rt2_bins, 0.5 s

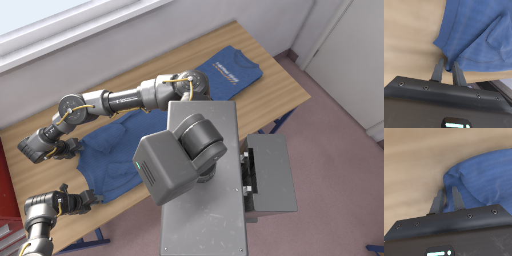R 629 -210 25, -4 -27 -96, -85 -50 17, 21. L 491 20 22, -29 -18 -94, -79 -51 34, 22. Base. Camera 59 120 1021, 2 -41 -91, -100 -1 -2

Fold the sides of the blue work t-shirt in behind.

0 131 133 144 128 128 127 179 134 132 144 130 125 129 180 128 128 128
